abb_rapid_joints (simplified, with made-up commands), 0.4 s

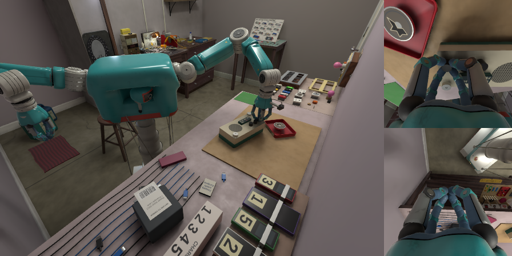R joints 106 90 -84 124 113 -88 -33, 368 -319 177, 0 1 -100, 3 100 1, 5, tips 0 -9 124, 9 0 124, 0 9 123, -9 0 123. L joints 42 121 -58 105 -66 67 -23, 310 599 85, 1 0 -100, 93 -36 1, 12, tips 0 11 121, 14 0 121, 0 -14 122, -11 0 121. Torso joints 337. Base. Camera 984 138 598, -79 13 -60, 18 98 -2
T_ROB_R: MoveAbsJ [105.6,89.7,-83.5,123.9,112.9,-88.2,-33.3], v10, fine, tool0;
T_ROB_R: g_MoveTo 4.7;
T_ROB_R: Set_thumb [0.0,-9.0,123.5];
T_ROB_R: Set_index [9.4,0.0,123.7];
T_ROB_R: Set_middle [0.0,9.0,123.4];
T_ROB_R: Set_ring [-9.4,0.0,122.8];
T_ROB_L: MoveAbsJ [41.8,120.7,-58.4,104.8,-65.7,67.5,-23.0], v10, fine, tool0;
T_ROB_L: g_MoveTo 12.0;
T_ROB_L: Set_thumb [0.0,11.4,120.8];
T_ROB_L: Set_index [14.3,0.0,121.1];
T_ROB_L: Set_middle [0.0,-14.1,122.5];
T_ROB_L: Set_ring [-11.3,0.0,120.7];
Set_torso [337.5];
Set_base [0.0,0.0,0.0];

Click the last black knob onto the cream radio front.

T_ROB_R: MoveAbsJ [105.7,89.2,-83.5,123.7,113.0,-88.3,-33.0], v10, fine, tool0;
T_ROB_R: g_MoveTo 4.1;
T_ROB_R: Set_thumb [0.0,-8.8,123.4];
T_ROB_R: Set_index [9.8,0.0,123.4];
T_ROB_R: Set_middle [0.0,9.2,122.7];
T_ROB_R: Set_ring [-9.1,0.0,122.6];
T_ROB_L: MoveAbsJ [40.6,119.3,-59.6,104.7,-66.6,65.4,-23.0], v30, fine, tool0;
T_ROB_L: g_MoveTo 0.2;
T_ROB_L: Set_thumb [0.0,-15.8,99.7];
T_ROB_L: Set_index [-23.6,0.0,87.0];
T_ROB_L: Set_middle [0.0,25.9,85.3];
T_ROB_L: Set_ring [24.7,2.0,86.5];
Set_base [-0.2,0.0,0.0];
